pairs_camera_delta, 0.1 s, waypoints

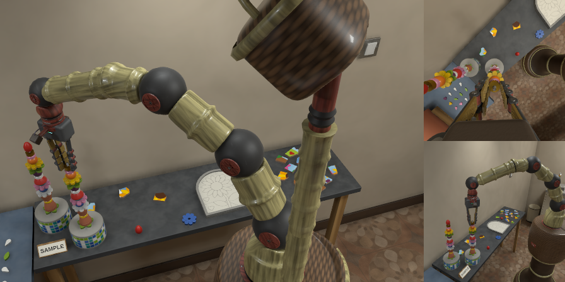R -465 73 1374, 1 76 65, 92 24 -30, 26. Base. Camera 2047, -1 -77 -64

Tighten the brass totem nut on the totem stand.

rotation rx=+0.1 ry=+10.6 rz=+8.8 grip=-9 | base forward=+0 left=+0 turn_left=+0.0
